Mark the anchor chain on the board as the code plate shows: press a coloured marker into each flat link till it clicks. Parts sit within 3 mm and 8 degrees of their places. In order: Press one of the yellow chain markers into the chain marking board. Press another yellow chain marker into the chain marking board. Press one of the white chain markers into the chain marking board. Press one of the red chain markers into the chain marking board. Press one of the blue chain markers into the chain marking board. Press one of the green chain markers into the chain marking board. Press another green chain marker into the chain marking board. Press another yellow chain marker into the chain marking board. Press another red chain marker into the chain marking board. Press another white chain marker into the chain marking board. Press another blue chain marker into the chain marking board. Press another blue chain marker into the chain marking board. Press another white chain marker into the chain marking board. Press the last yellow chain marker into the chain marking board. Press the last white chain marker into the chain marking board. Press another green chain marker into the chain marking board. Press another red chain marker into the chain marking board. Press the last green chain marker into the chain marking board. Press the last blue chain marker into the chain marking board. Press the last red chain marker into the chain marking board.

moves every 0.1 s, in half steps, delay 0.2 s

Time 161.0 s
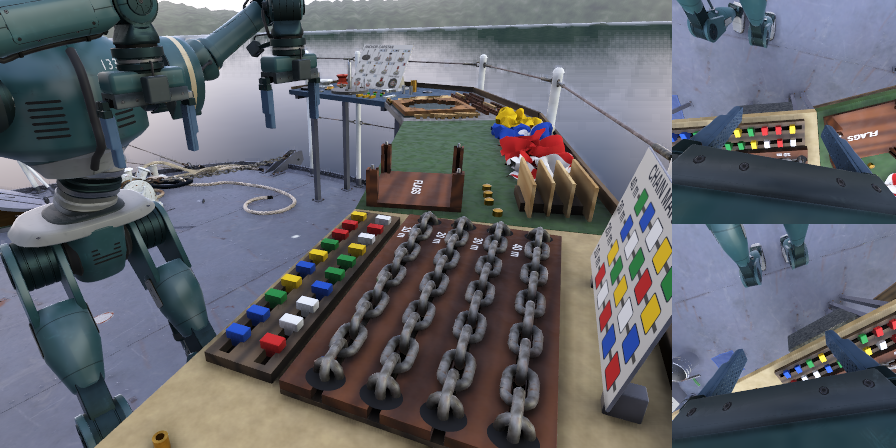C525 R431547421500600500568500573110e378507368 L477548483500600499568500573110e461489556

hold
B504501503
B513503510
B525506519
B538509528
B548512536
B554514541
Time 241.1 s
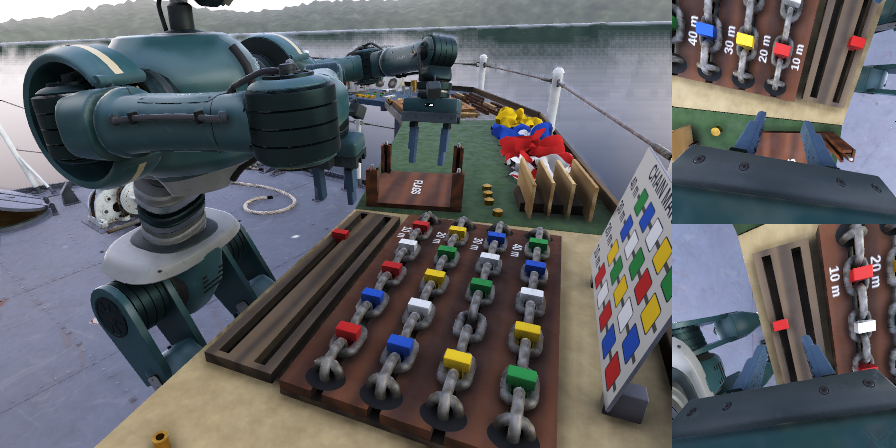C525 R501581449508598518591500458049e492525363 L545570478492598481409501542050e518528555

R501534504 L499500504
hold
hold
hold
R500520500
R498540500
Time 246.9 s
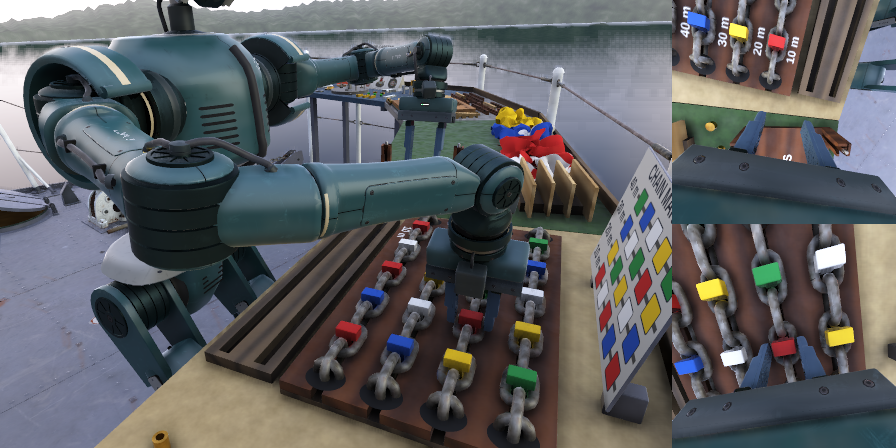C525 R544593373509598519591500458036e470534333 L544570479491598481409500542050e517528556

R498442498500500500531
R485418494
R470410486
R446428475
R422454464
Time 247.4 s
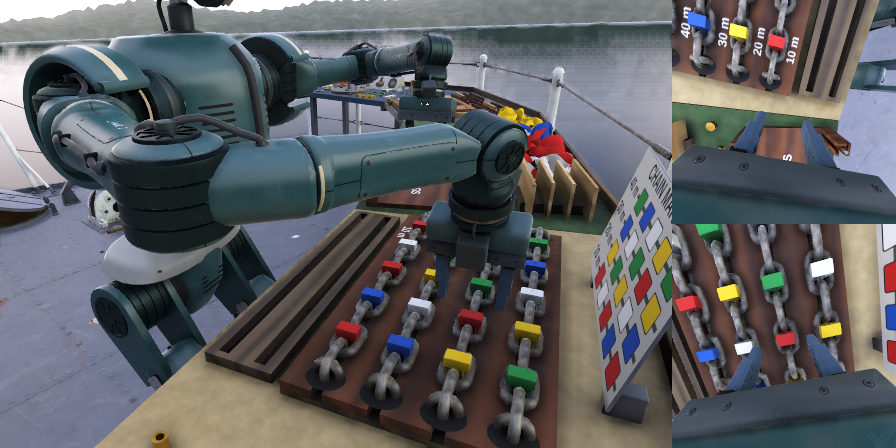C525 R542579372509598519591500458070e467526330 L545570479491598481409500542050e517528556

R407478458
R403494457498500500500
R402502459
R401502457e399498471
R401502457
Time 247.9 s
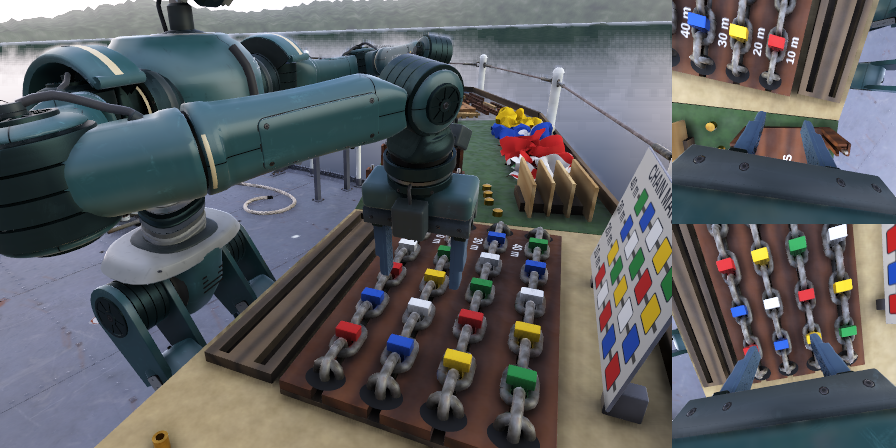C525 R517570360509598518591499458070e443525318 L545570479491598481409500542050e517528556

R401500457
R401502457
R406502458
R421500466
R440500474
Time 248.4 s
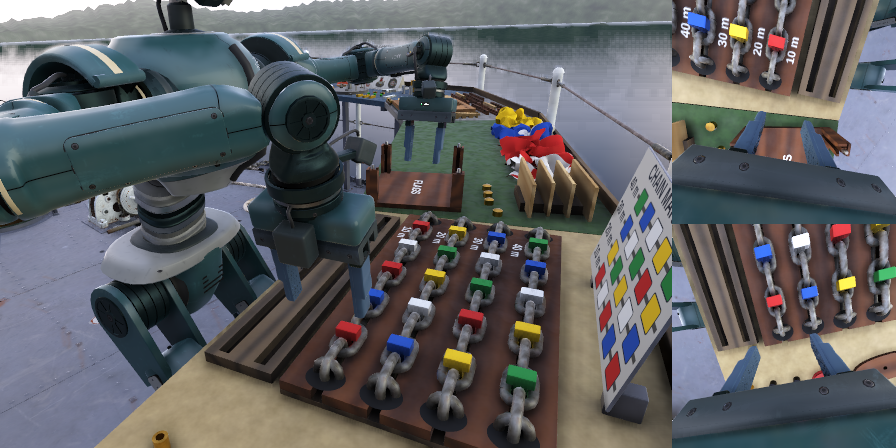C525 R493570348509598519591499458070e413526315 L545570479491598481409500542050e517527556

R468502486
hold
hold
hold
hold
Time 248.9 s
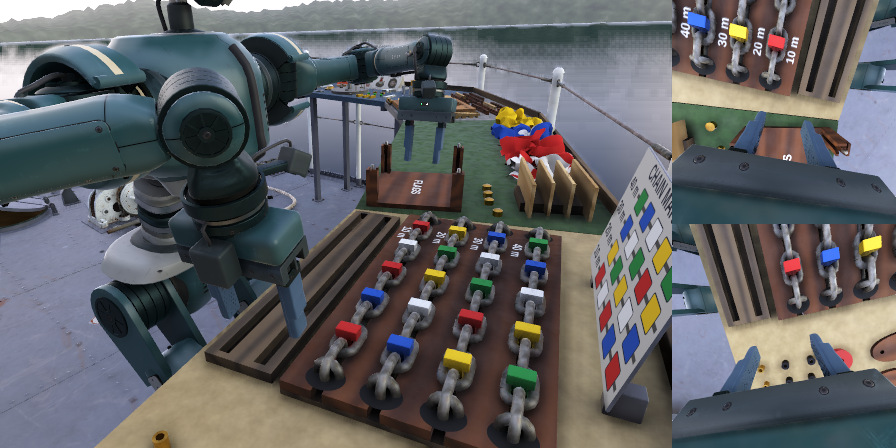C525 R482570343509598519591500458070e404526316 L545570479491598481409500542050e517527556

hold
hold
hold
hold
hold
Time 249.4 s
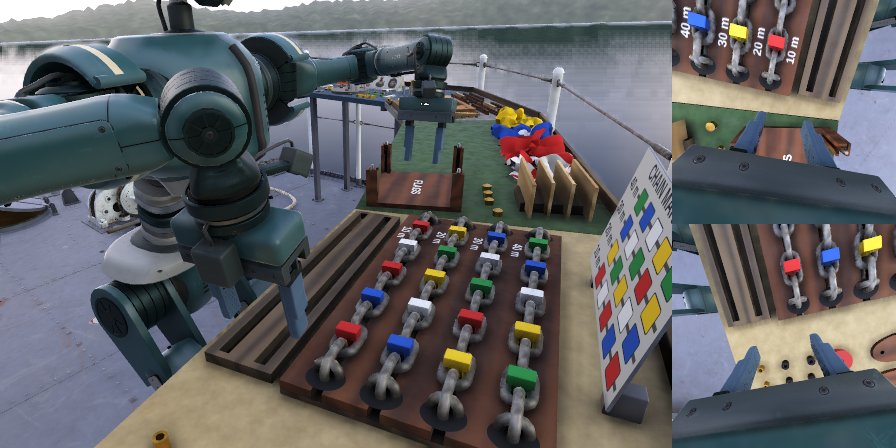C525 R482570343509598519591500458070e404526316 L545570479491598481409500542050e517527556

hold
hold
hold
hold
hold
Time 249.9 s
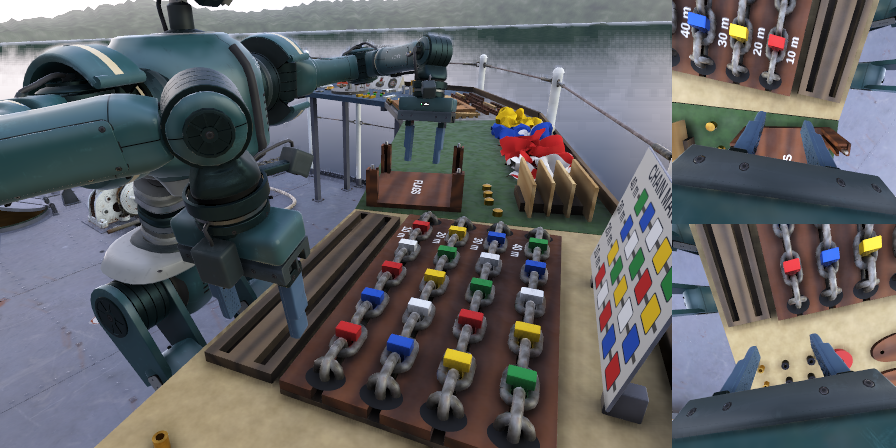C525 R482570343509598519591500458070e404526316 L545570479491598481409500542050e517527556

done
